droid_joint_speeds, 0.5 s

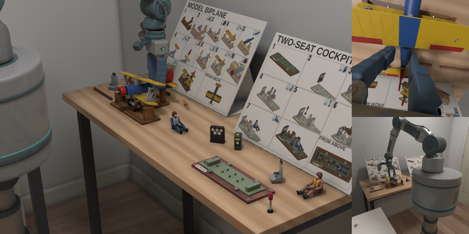R joints 7 59 93 2 33 15, 591 -60 81, -8 2 -100, 39 92 -1, 36. Torso joints 337. Base. Camera -704 -1334 726, 68 62 -39, 66 -75 -4

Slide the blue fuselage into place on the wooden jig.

[0.01, 0.03, 0.00, 0.00, -0.03, -0.01, 0.60, 0.000, 0.000, 0.000, 0.000]
